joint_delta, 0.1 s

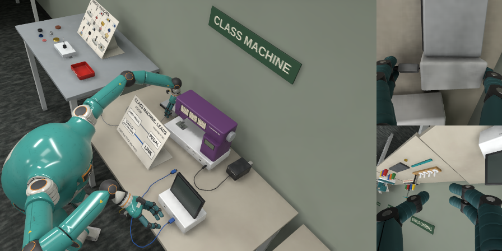R joints 135 91 -76 127 69 -76 -37, 571 -236 294, 81 0 -58, -17 96 -24, 31, tips 0 -25 145, 12 23 147, -12 23 147. L joints -50 118 51 56 -61 70 32, 453 690 40, 6 10 -99, 57 81 11, 126, tips 0 76 145, 12 -74 147, -12 -74 146. Torso joints 359. Base. Camera 661 -821 1418, -5 71 -70, 97 20 13

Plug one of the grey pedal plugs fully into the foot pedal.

R500499500500500500500499t500500500i500500500m500500500 L497501498502504496500500t500499501i500500499m500501500 B500500500
